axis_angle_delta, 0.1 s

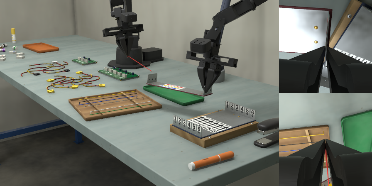R 332 -132 138, 5 31 -95, -96 29 4, 1. L 357 275 94, 27 2 -96, -25 97 -5, 1. Camera 1218 1020 427, -60 -74 -29, -77 64 -2

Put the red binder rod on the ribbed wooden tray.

right position: 0.4 1.4 1.0; rotation: -0.05 0.12 -0.99 7.8; gripper: 0.0
left position: -0.5 -0.1 0.1; rotation: 0.01 -0.01 1.00 7.6; gripper: 0.0
